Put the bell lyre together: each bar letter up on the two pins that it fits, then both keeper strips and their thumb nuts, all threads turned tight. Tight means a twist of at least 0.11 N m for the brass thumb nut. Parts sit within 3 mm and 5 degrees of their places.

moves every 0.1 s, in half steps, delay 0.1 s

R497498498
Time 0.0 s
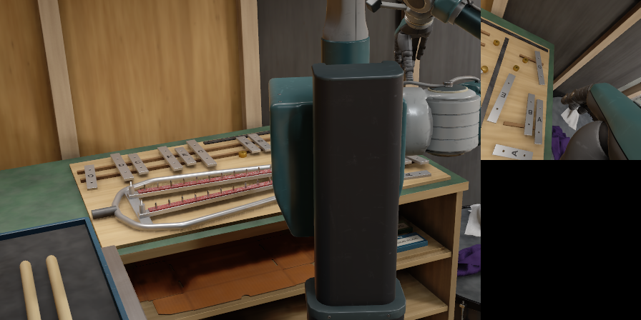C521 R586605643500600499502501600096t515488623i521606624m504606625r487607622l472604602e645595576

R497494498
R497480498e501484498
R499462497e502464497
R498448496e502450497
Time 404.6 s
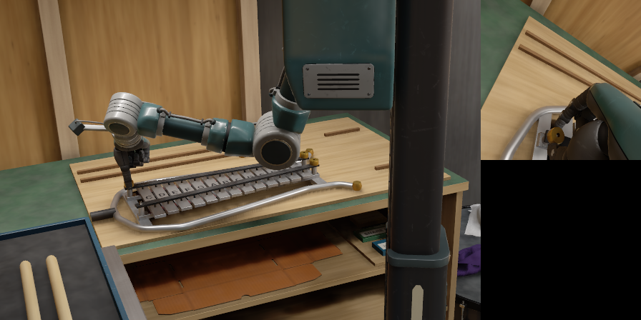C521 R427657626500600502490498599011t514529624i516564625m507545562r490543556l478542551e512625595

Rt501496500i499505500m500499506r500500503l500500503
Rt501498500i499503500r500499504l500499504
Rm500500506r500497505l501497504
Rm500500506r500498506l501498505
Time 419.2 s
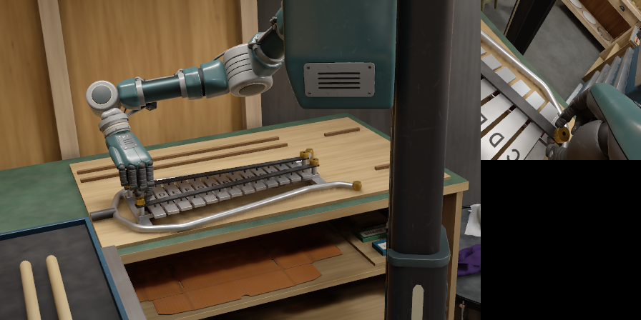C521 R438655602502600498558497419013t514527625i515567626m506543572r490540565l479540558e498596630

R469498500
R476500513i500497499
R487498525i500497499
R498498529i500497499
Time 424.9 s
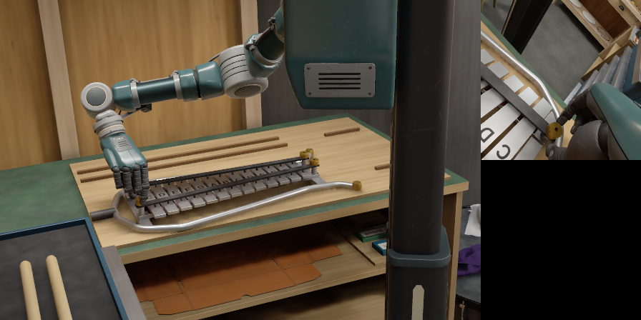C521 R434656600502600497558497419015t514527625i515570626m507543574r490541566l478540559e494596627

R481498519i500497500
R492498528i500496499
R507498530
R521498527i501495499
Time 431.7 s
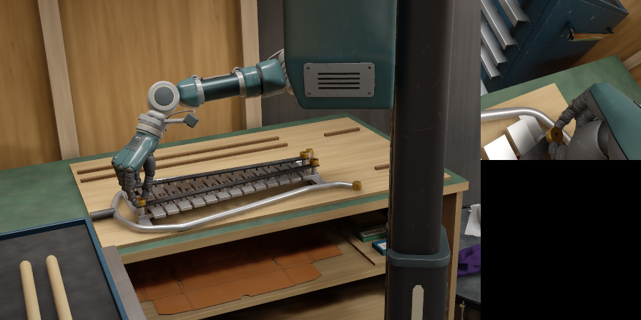C521 R437657600498600497434497425007t512532624i516562626m507545563r490543556l478542551e530599639

R502498497500556500500t509516495i502484495
R502498497500492500500t511518494i502483494e495498501
Rt509516495
hold
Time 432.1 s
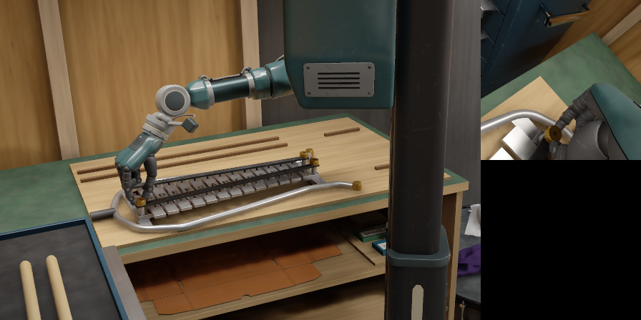C521 R437657601498600498424497435005t514533624i515561626m507545563r490543556l478542551e534600639

Rt505516495
hold
Rt506519494i503482494
R507500493498512499500t506521492i504480492
R507500493498524499500t506524491i504477491
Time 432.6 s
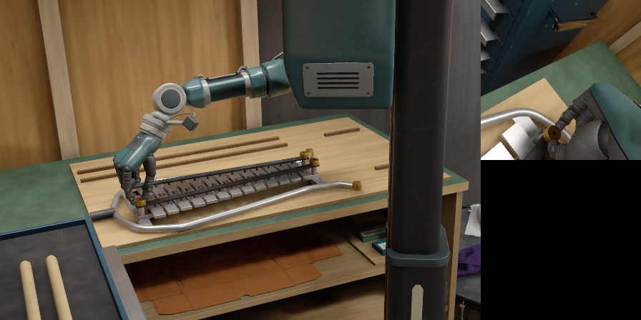C521 R437657601498600498425497434005t515533624i515561625m507545563r490543556l478542551e533599639

R508500491500532500500t506525490i504476490
R506498490500532500500t507524491
R505498491498522499500t509524491
hold
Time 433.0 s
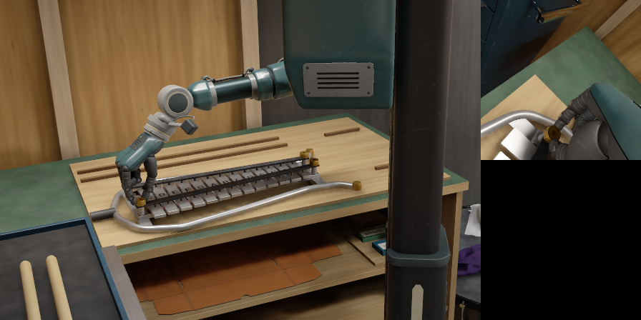C521 R437657601497600499414497449004t513534624i518561626m507545563r490543556l478542551e536601638

hold
hold
R507500488501512498500
R507500488501526498500t510524490i501475489
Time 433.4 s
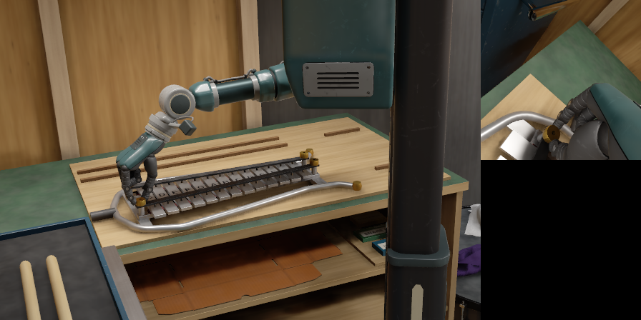C521 R437657601497600498412496453004t513534624i519561626m507545563r490543556l478542551e537601638

R507500488498534499500
R506500490498532499500t512524490
R506498490498520499500
Rt514523490
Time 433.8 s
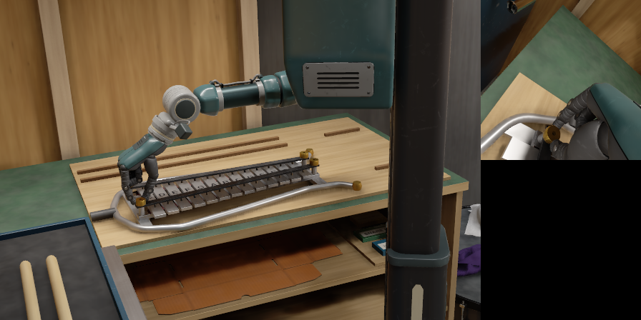C521 R437657601497600499404496472003t512535624i519560626m507545563r490543556l478542551e540605634

hold
hold
R506500487501512498500
R506500487501526498500t514524490i501475489
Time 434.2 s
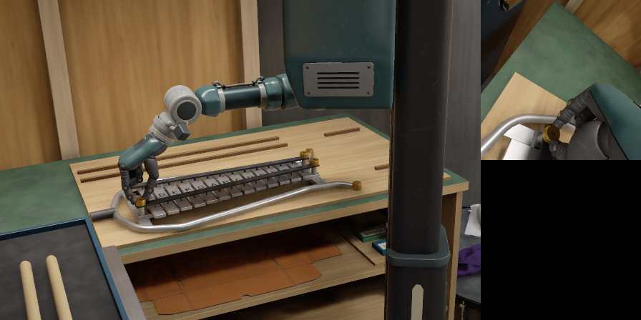C521 R437657601497600499403496476003t513534624i519560626m507545563r490543556l478542551e540606633

R506498487498534499500
R506498487498532499500
R504498486498522499500t514524490i503478491
hold
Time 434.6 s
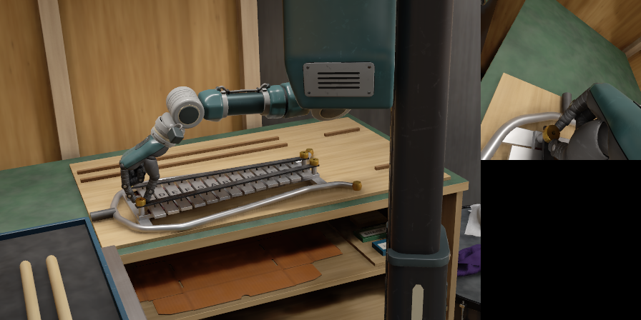C521 R437657602497600500400497498003t514534624i516560625m507545563r490543556l478542551e542612626

hold
hold
R502500485498508499500
R502500485498516499500
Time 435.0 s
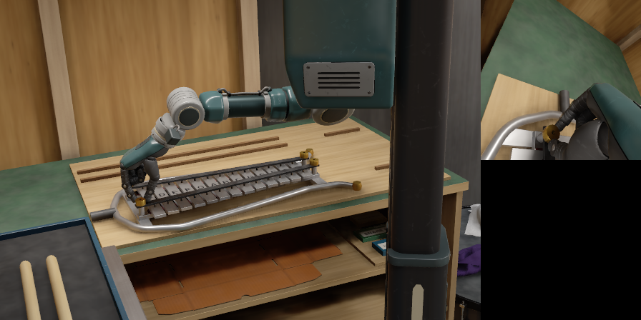C521 R438657602497600500400497500003t515534624i516560625m507545563r490543556l478542551e542613625

R502498485498520499500
R502498485498520499500
R502500485500514500500
hold
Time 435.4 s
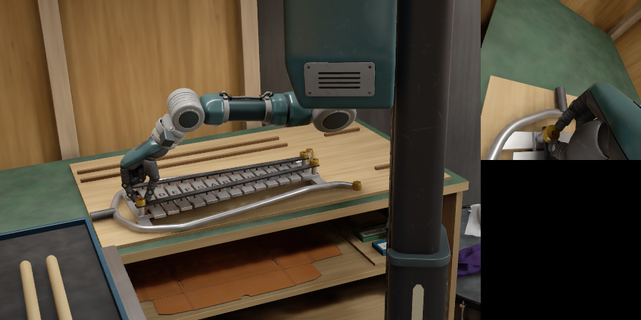C521 R438657602497600501401497514003t514534624i516560625m507545563r490543556l478542551e543616621

hold
hold
R499498486498508499500
R500498484498518499500
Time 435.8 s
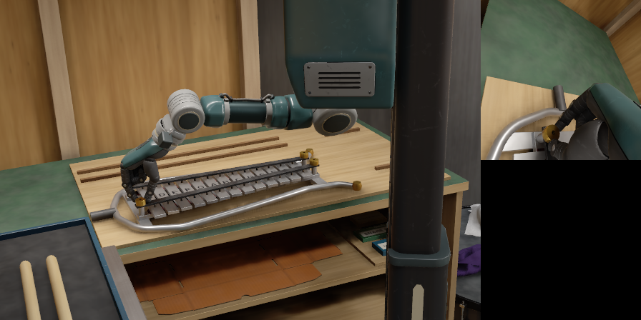C521 R438657602497600501401497515003t514534624i516560625m507545563r490543556l478542551e543616620

R500498484497524501500
R500498484497522501500
R499498486498514499500
R499500486498506499500
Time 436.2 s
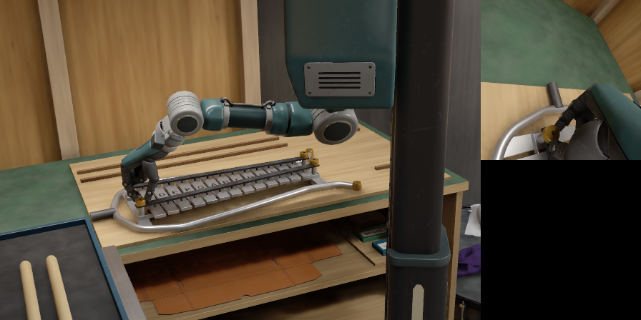C521 R438657602497600501405497530003t513534624i516560625m507545563r490543556l478542551e542620615

hold
hold
R501498498500500500500
hold
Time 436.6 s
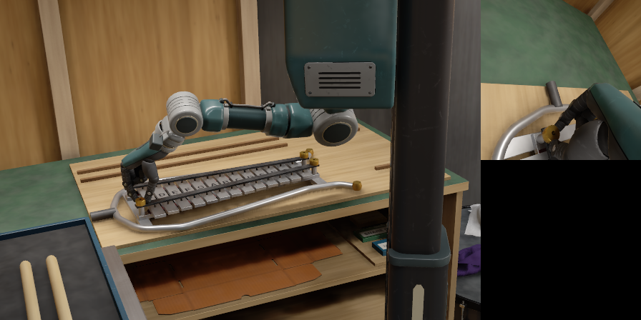C521 R438657602497600501405497531003t513534624i516560625m507545563r490543556l478542551e542620614

hold
R497498486t509524489i503485493
hold
Rt507522491i502486494
Rt504510496i501493497
R495498485t500499500i501500500
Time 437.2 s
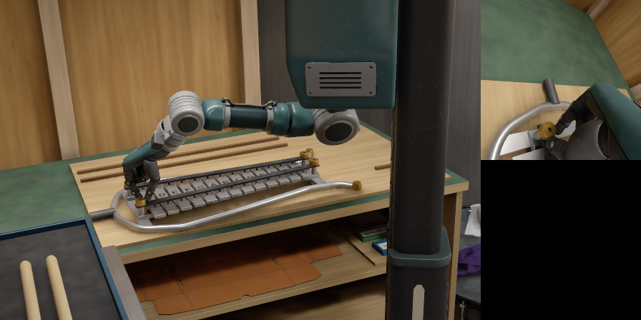C521 R439657603497600502405496532000t519536624i516555624m507545563r490543556l478542551e543620615

Rt500499500i500501500
Rt501499500i500501500
Rt502500500i500501500
Rt503499499i500502499
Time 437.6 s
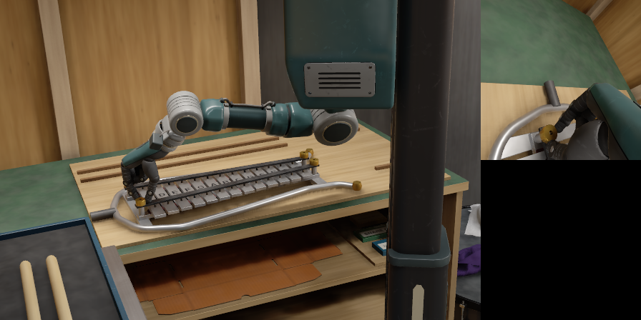C521 R438657602497600502405496532006t516531624i516559625m507545563r490543556l478542551e542620614

Rt502492500i499510500m500500502r500500503l500499501
Rt501485500i499518500m500499507r500500504l501498505
Rt500478500i499522501m500499505r500499504l500499504
Rt498483500i500517501m499500506r500498506l500499503
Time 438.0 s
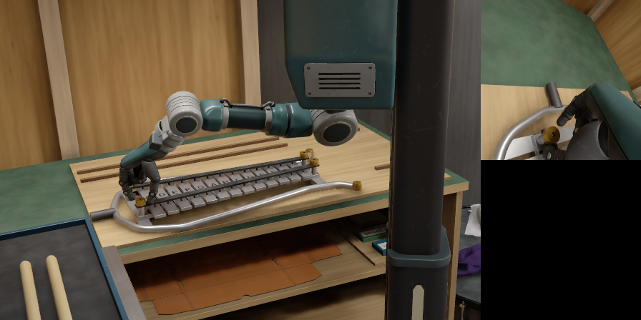C521 R438656601497600501405496531023t517520624i515573625m507544567r490543559l478540554e542620614

Rt498491500m499500506r500498504l501498503
Rt499498500i500503500r500498503
Rm500500503r500500502l501499502
Rr500500502
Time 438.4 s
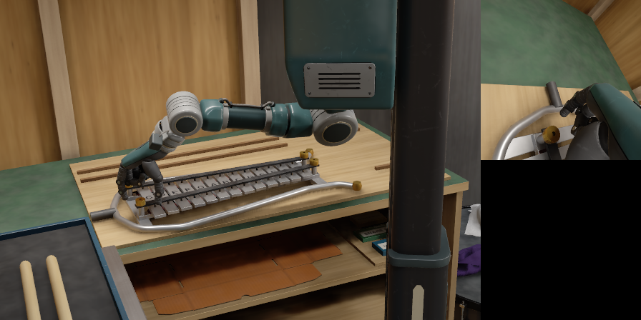C521 R438657601497600501405497531042t515508624i515586625m506544574r490541565l479538558e542620614

Rl500501501
hold
R501488494l500501501
R500472488498500499500
R504448486l500500501
R513424487
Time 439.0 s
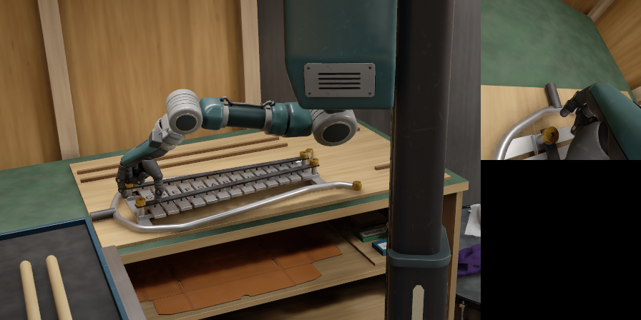C521 R438653600497600501405497531042t515508624i515586625m506544574r490541566l479539559e541620615

R533410488
R554404484
R568414481
R572424478
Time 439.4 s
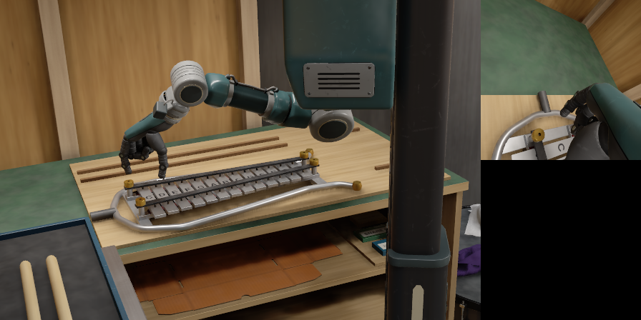C521 R443638598497600500405497531042t515508624i515586625m506544574r490541566l478539560e542618617

R563442482
R546458486
R527476491
R513490494
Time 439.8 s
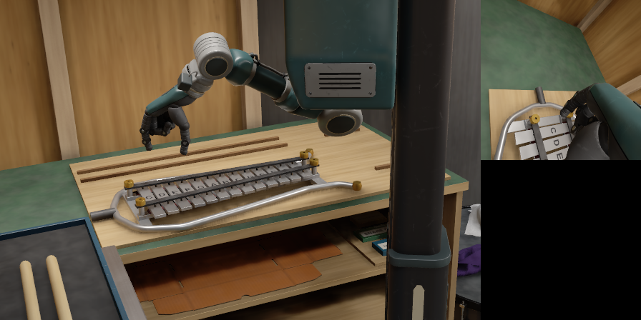C521 R456625595497600501405497531042t515508624i515586625m506544574r490541566l478539560e546617620

hold
hold
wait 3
R500498496
hold
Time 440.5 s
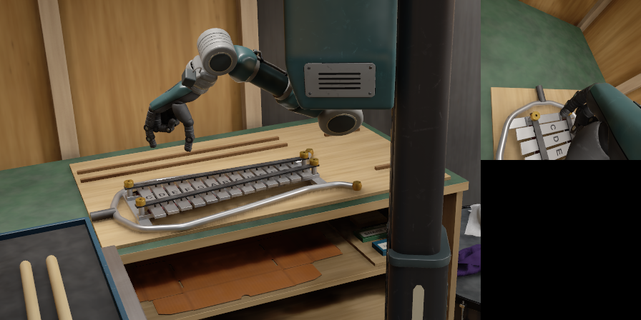C521 R457624595498600500405498531042t515508624i515586625m506544574r490541566l478539560e546616620

hold
hold
hold
hold
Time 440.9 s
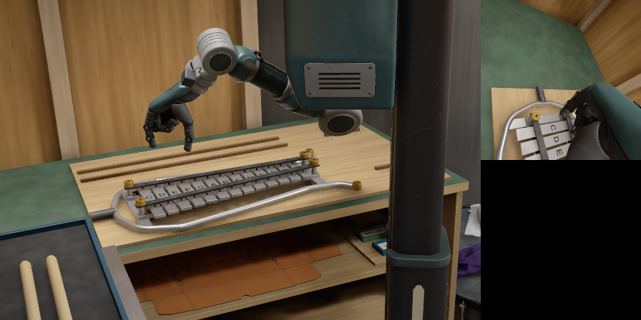C521 R457624595498600501405498531042t515508624i515586625m506544574r490541566l478539560e546617620

hold
hold
hold
hold
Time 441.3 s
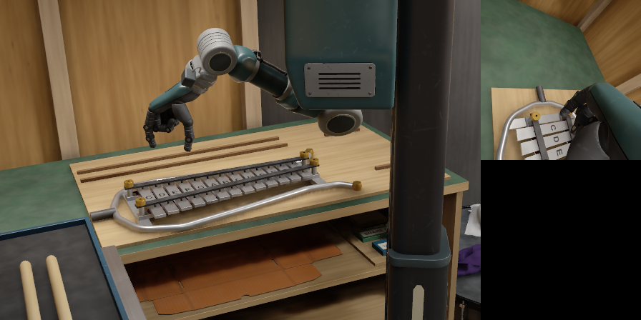C521 R457624595498600500405498531042t515508624i515586625m506544574r490541566l478539560e546617620

hold
hold
hold
hold
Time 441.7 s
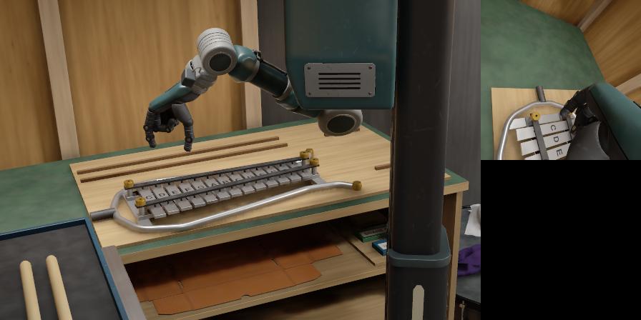C521 R457624595498600500405498531042t515508624i515586625m506544574r490541566l478539560e546617620

done
